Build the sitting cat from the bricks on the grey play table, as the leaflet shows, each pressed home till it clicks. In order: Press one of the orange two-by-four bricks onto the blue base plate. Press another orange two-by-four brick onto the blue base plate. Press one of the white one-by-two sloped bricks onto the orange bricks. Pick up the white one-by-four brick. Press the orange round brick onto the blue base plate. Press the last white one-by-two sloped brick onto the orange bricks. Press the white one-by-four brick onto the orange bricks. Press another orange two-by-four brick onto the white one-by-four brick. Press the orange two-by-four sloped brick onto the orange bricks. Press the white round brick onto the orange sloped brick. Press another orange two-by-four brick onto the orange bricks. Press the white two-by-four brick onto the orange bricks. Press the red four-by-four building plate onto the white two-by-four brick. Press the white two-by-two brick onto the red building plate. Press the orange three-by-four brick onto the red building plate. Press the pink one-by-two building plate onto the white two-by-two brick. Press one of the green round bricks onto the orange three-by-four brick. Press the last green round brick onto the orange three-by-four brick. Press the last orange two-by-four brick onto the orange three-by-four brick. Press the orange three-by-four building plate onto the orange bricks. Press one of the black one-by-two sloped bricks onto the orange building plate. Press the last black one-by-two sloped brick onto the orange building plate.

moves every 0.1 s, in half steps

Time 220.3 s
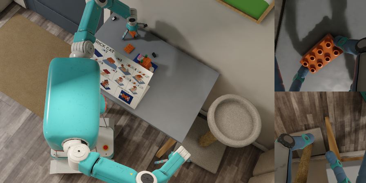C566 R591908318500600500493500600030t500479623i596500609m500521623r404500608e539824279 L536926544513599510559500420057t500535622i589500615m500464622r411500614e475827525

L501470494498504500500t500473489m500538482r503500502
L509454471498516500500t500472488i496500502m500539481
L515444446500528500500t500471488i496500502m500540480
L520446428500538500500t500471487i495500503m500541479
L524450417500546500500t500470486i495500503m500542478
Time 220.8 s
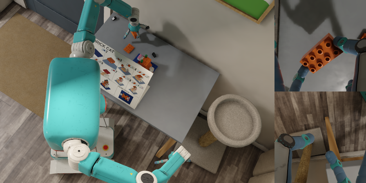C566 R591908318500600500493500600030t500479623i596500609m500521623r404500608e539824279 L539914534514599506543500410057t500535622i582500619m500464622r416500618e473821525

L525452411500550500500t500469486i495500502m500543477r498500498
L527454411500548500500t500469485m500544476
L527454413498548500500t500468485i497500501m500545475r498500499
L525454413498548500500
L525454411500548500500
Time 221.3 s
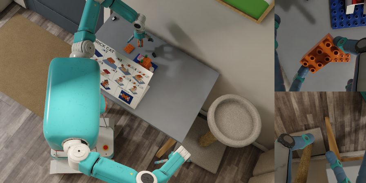C566 R591908318500600500493500600030t500479623i596500609m500521623r404500608e539824279 L547902509516599499497500400057t500534622i576500621m500464622r417500619e475819524

L527456411500548500500
L527464411500548500500
L525472411498550500500e544512491
L525480415498548500500
L523488425500542500500
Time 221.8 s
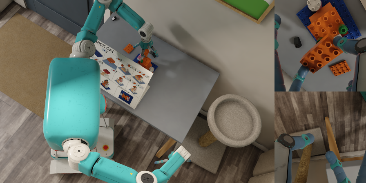C566 R591908318500600500493500600030t500479623i596500609m500521623r404500608e539824279 L555894485514599492453500412057t500534622i576500621m500464622r415500618e486822522

L515502450500526500500
L506516479500512500500
L499514494
L498506500
L498500500
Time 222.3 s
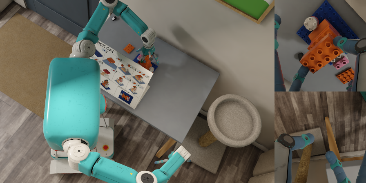C566 R591908318500600500493500600030t500479623i596500609m500521623r404500608e539824279 L557896478512599491441500419057t500534622i576500621m500464622r415500618e491826521

hold
hold
L498506498
L499516496
L498520498
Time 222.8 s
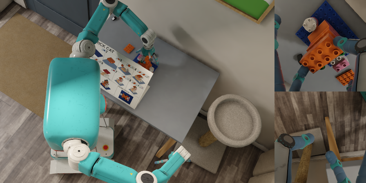C566 R591908318500600500493500600030t500479623i596500609m500521623r404500608e539824279 L557899477512599491441500419057t500534622i576500621m500464622r415500618e492827520

L498518502
L498510502
L498506502
L498504500
L498504500
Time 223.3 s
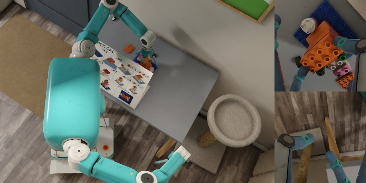C566 R591908318500600500493500600030t500479623i596500609m500521623r404500608e539824279 L557902478512599491442500419057t500534622i576500621m500464622r415500618e492828520

L498504500
hold
hold
L498510502
L498518500
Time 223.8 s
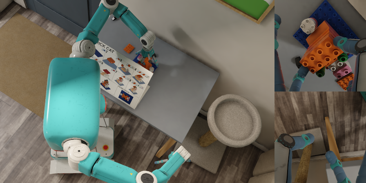C566 R591908318500600500493500600030t500479623i596500609m500521623r404500608e539824279 L557903477513599491442500419057t500534622i576500621m500464622r415500618e492829520

L498524502
L498528502
L498526502
hold
L498522502500500502500
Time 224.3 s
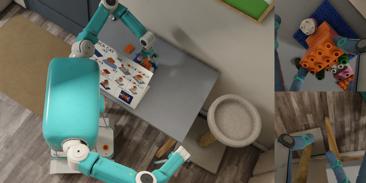C566 R591908318500600500493500600030t500479623i596500609m500521623r404500608e539824279 L557904477514599491442500419057t500535622i576500621m500465622r415500618e493830520

hold
hold
L498510502t500482494m500526491
L498502502t500499500m500501501
L498500500t500501500m500499500
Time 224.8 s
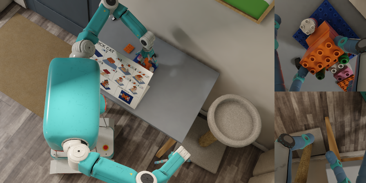C566 R591908318500600500493500600030t500479623i596500609m500521623r404500608e539824279 L557904478513599491442500419058t500536622i576500621m500464622r415500618e492829520

Lt500502500m500498500
L498498500t500503500m500497500
L498492500t500506500i506500497m500495500r497500498
L498476500i511500494m500494501r495500496
L498458502500498500500i512500493
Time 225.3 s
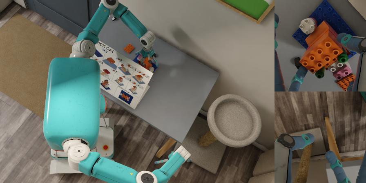C566 R591908318500600500493500600030t500479623i596500609m500521623r404500608e539824279 L557903478512599491442500419068t500541622i578500620m500460622r414500617e492829520

L492434509500488500500t500502501i511500493r491500493
L484422520502476502500t500496501i512500491m500505500r490500492
L469454539503454505500t500488500m500512500
L456500555503432507500t500488500m500512500
L451520563501424508500t500488500m500512500
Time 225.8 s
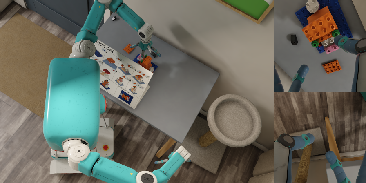C566 R591908318500600500493500600030t500479623i596500609m500521623r404500608e539824279 L551891486512599497473500404056t500534623i595500609m500465623r404500609e483820523

L451524563501424508500t500488500m500512500
L451530561501424508500t500496499m500505499
L453540561499426508500t500486494i498500502m500520492r502500502
L455552559497430508500t500497500i501500500m500505500r501500500
L456560555497432508500t500489496i499500502m500515494r501500501
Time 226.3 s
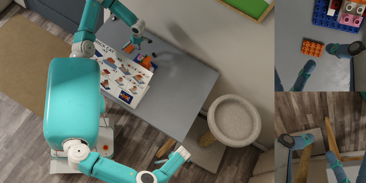C566 R591908318500600500493500600030t500479623i596500609m500521623r404500608e539824279 L539900501505600502536500407026t500520620i596500609m500481620r404500609e474817524

L458560554497434508500t500504503i501500500m500496504r499500499
L463556548497442506500t500495498i498500501m500508497r499500499
L474546532498462502500t500488494i497500503m500518490r501500501
L485534514498480500500t500503502i501500499m500495502r497500498
L495518505
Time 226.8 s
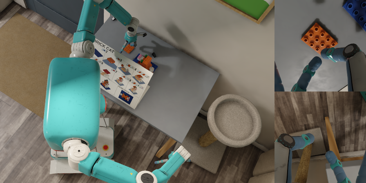C566 R591908319500600500493500600030t500479623i596500609m500521623r404500608e539824279 L530915513500600500576500435004t500511618i594500610m500494616r407500611e472820525

L498506502r497500497
hold
Lr498500498
Lr497500497
hold
